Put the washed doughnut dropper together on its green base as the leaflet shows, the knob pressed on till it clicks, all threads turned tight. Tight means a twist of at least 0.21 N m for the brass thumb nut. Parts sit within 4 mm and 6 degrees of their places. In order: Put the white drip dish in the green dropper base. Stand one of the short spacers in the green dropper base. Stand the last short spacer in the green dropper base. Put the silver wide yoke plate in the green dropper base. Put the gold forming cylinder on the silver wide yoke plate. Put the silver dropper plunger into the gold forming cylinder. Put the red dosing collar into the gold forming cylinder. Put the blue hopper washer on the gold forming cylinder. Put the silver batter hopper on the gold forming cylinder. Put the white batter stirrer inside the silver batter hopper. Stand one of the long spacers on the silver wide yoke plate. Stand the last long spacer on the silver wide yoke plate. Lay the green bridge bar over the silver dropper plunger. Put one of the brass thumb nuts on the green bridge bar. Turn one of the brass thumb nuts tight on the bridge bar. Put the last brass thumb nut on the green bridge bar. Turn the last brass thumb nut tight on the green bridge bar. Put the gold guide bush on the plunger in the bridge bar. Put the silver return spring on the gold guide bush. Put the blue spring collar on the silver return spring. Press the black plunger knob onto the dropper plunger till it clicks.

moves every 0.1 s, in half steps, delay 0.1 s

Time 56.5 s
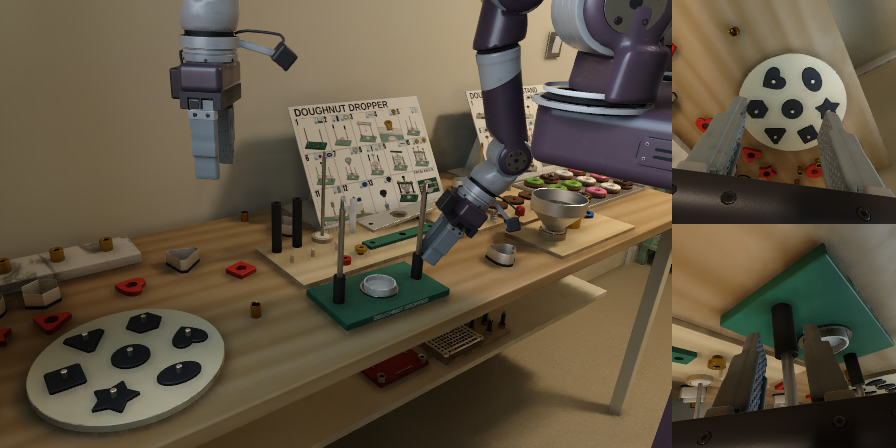C522 R545601466446584497506500400036e568484468 L462546410499600500493500400061e515443406

R501492563511492472500
R493498581514490461508
R492502594512486455500
R492500594506484456508
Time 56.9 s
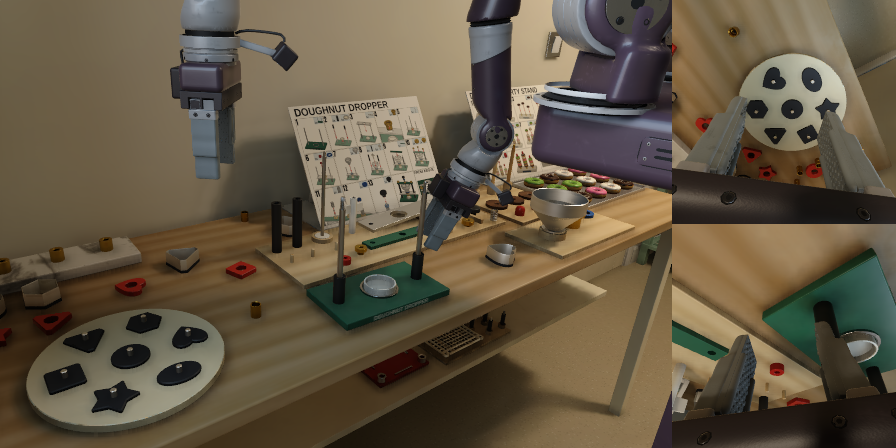C522 R545598479464593502512506401051e568476478 L462546410499600500493500400061e515443406

R493496570502488468500e489494551 Le500504500
R496496547502492480500e481498535 Le500506500
R499498536502492485500
R498498532499494487500
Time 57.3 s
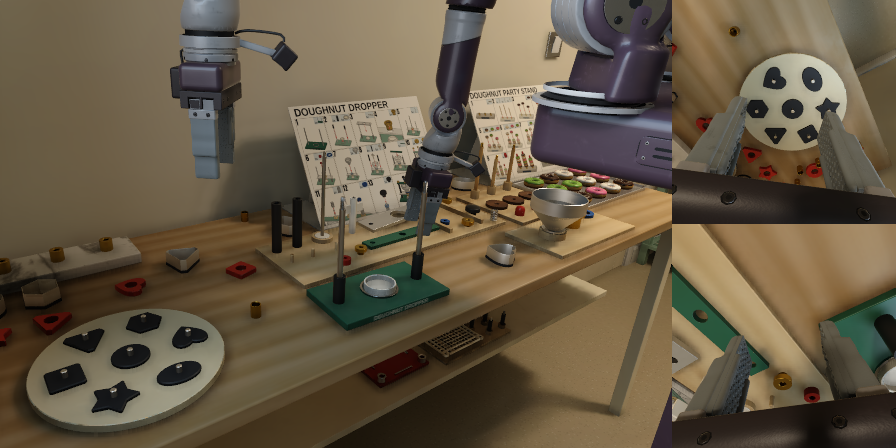C522 R543598494487599503523506403059e566474489 L462546410499600500493500400061e516443406

R498498532497494488500
R500498531498492489500
R498498539498490489509
R489498570501484490500
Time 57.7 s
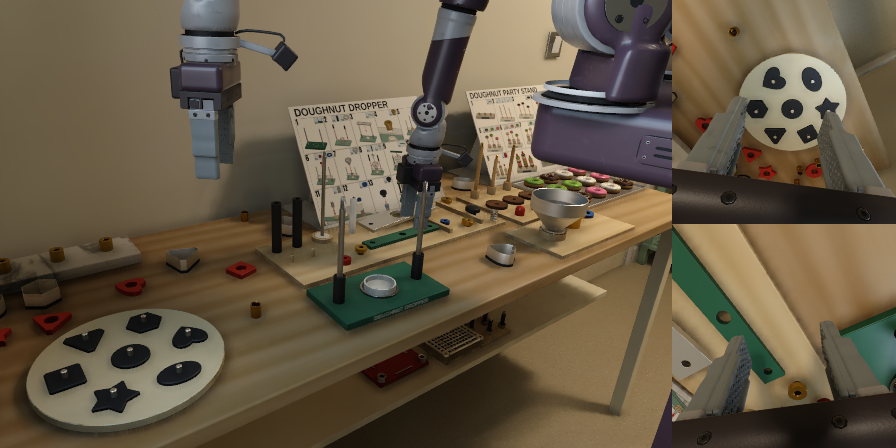C522 R543598501497600501529502404059e567476494 L462546410499600500493500400061e516443406

R483498602504476491509
R480498613505470492500
R481498608504470495505
R484498592504474495500
